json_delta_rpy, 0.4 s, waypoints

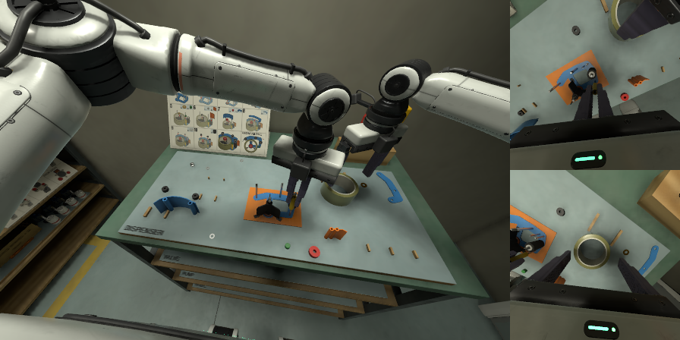R 518 -219 100, 0 -1 -100, 40 -92 1, 116. L 417 -56 98, 0 1 -100, -36 -93 -1, 11. Base. Head 8 45. Camera 150 11 466, 70 9 -71, 13 -99 0

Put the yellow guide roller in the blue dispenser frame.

{"right": {"position": {"x": 0.4, "y": 9.9, "z": -2.1}, "rotation": {"roll": 0.0, "pitch": 0.0, "yaw": 0.1}}, "left": {"position": {"x": 0.2, "y": 0.1, "z": -37.4}, "grip": 0.17}}
